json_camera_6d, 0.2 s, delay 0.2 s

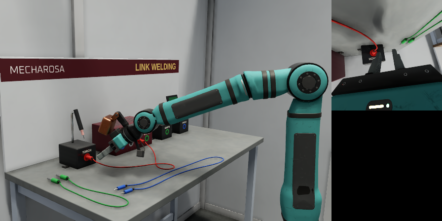R -241 169 1176, -78 58 23, -17 17 -97, 31. Base. Camera 452, 2 -99 -17
{"arm": {"position": [-0.241, 0.169, 1.176], "rotation": [0.607, 0.794, 0.032, -0.168, 0.167, -0.972], "gripper": 0.031}, "base": [0.000, 0.000, 0.000]}

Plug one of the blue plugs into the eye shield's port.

{"arm": {"position": [-0.217, 0.178, 1.146], "rotation": [0.604, 0.765, 0.223, 0.137, 0.176, -0.975], "gripper": 0.031}, "base": [0.000, 0.000, 0.000]}
